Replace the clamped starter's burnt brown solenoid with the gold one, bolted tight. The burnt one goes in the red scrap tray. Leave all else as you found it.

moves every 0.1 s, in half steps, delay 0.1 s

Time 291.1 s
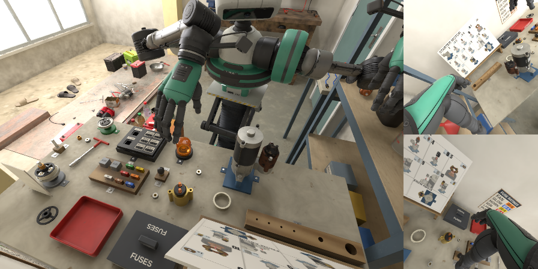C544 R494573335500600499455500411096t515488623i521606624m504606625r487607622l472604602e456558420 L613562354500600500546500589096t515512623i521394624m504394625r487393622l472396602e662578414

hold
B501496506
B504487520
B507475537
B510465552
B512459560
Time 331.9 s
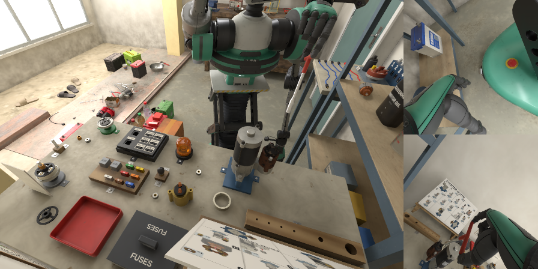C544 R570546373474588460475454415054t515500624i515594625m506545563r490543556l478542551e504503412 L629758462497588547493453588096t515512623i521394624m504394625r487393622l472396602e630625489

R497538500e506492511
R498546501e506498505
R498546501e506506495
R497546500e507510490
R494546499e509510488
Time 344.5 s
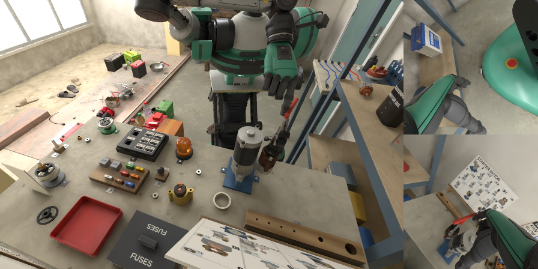C544 R557571359500600501501501400072t515487623i515605624m506544574r490540566l479539560e473521400 L629758462497588547493453588096t515512623i521394624m504394625r487393622l472396602e630625489

R533498553499488498500
R500498570500486500500e484488515
R466500561500486500500i500499500
R437500540500488500500i500497501
R426498506500488500500i500496501
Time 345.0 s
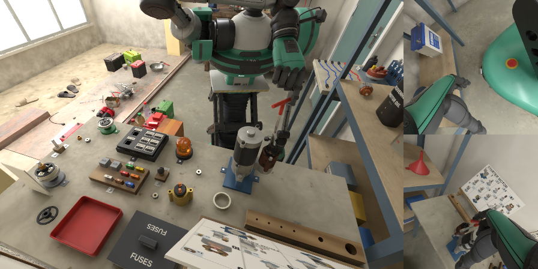C544 R558571373500600499513499401072t515487623i515605623m506544574r490540566l479539560e466520404 L629758462497588547493453588096t515512623i521394624m504394625r487393622l472396602e630625489

R431498472500488500500i500495501
R453500445501488502500i500495501
R485500431501488502500i500496501e488518497
R520500437500488500500i500497501e518504484
R547500457500488500500i500497501
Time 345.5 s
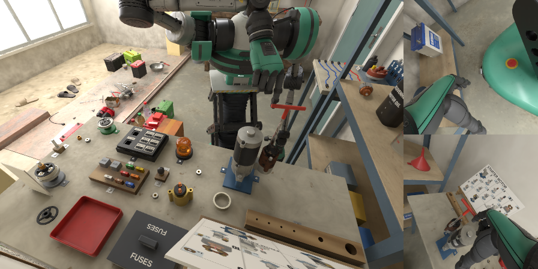C544 R547571362500600500524500403068t515487623i515598625m506544574r490540566l479539560e458526405 L629758462497588547493453588096t515512623i521394624m504394625r487393622l472396602e630625489

R560500490500488500500
R558498524497488500500i500498501
R536498551497488500500
R505498566500488500500
R470500560502488499500i501499500e457502525
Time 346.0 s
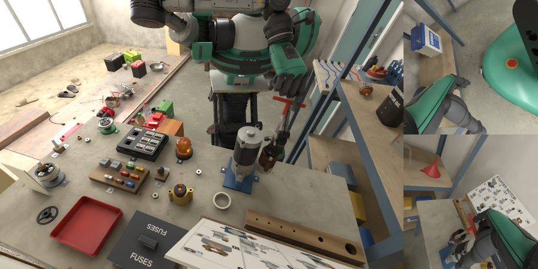C544 R559571365500600499535499406067t515487623i515596626m506544574r490540566l479539560e464525402 L629758462497588547493453588096t515512623i521394624m504394625r487393622l472396602e630625489

R440500540500488500500i501500500e432514536
R426498508500488500500e426528538
R429498473500488500500i500501500e436536531
R452500446500488500500e464532515
R482500430500488500500i499501499e495520494
